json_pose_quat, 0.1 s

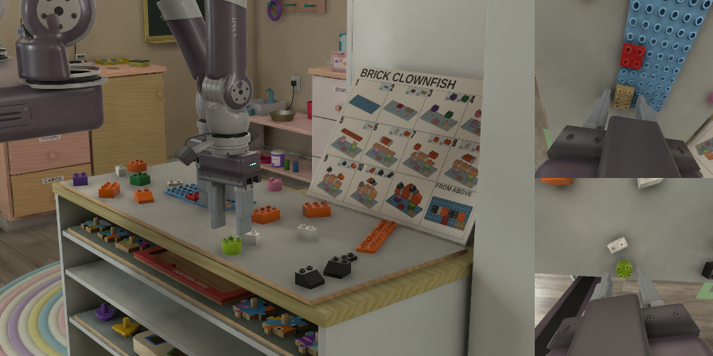R 291 -294 60, 1 0 -100, 25 -97 0, 46. L 417 -72 36, 0 0 -100, 100 4 0, 46. Base. Camera -455 -1345 472, 60 76 -25, 79 -62 -1
{"right": {"position": [0.291, -0.294, 0.060], "rotation": [0.000, -0.992, -0.124, -0.003], "gripper": 0.046}, "left": {"position": [0.417, -0.072, 0.036], "rotation": [0.000, -0.691, -0.723, 0.001], "gripper": 0.046}, "base": [0.000, 0.000, 0.000]}

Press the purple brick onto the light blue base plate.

{"right": {"position": [0.292, -0.294, 0.060]}, "left": {"position": [0.413, -0.060, 0.046], "rotation": [0.001, -0.697, -0.717, 0.000]}}
